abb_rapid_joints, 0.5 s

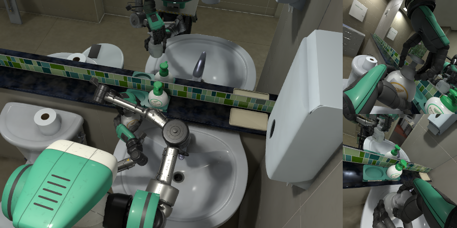R joints 112 11 -94 87 74 -106 111, 504 4 1144, 0 0 -100, 75 -66 0, 39, tips 14 21 124, 22 73 125, 4 75 126, -13 66 121, -28 70 109. L joints 32 -3 -59 100 -65 -104 136, 506 -3 1082, 96 -2 -29, -8 -98 -21, 72, tips 16 -1 126, 20 -90 126, 3 -87 125, -13 -85 122, -27 -87 110. Torso joints 314. Base. Camera -324 -346 2310, 58 11 -80, 20 -98 1
T_ROB_R: MoveAbsJ [111.8,11.1,-94.0,86.8,74.1,-106.2,110.9], vmax, fine, tool0;
T_ROB_R: g_MoveTo 38.6;
T_ROB_R: Set_thumb [13.6,20.8,123.7];
T_ROB_R: Set_index [21.5,73.4,125.2];
T_ROB_R: Set_middle [4.0,75.4,125.7];
T_ROB_R: Set_ring [-13.0,66.3,121.2];
T_ROB_R: Set_little [-28.0,70.4,109.3];
T_ROB_L: MoveAbsJ [31.5,-2.9,-59.1,99.7,-65.0,-104.1,135.7], vmax, fine, tool0;
T_ROB_L: g_MoveTo 72.4;
T_ROB_L: Set_thumb [16.1,-0.8,125.7];
T_ROB_L: Set_index [19.9,-89.8,125.8];
T_ROB_L: Set_middle [3.1,-86.7,125.4];
T_ROB_L: Set_ring [-13.2,-85.3,121.6];
T_ROB_L: Set_little [-27.5,-87.0,109.9];
Set_torso [314.5];
Set_base [0.0,0.0,0.0];

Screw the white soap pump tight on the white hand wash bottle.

T_ROB_R: MoveAbsJ [113.3,10.9,-95.6,86.8,75.6,-104.9,111.3], vmax, fine, tool0;
T_ROB_R: g_MoveTo 39.3;
T_ROB_R: Set_thumb [13.7,19.6,123.7];
T_ROB_R: Set_index [21.6,74.7,125.3];
T_ROB_R: Set_middle [3.8,76.6,125.7];
T_ROB_R: Set_ring [-13.1,67.6,121.5];
T_ROB_R: Set_little [-28.0,71.9,109.3];
T_ROB_L: MoveAbsJ [32.9,-2.1,-60.2,99.7,-63.4,-105.4,136.3], vmax, fine, tool0;
T_ROB_L: g_MoveTo 57.7;
T_ROB_L: Set_thumb [17.0,-36.0,123.7];
T_ROB_L: Set_index [20.2,-76.1,127.3];
T_ROB_L: Set_middle [4.0,-74.3,124.3];
T_ROB_L: Set_ring [-12.6,-80.7,121.4];
T_ROB_L: Set_little [-28.0,-88.4,109.4];
Set_base [0.0,0.2,0.0];
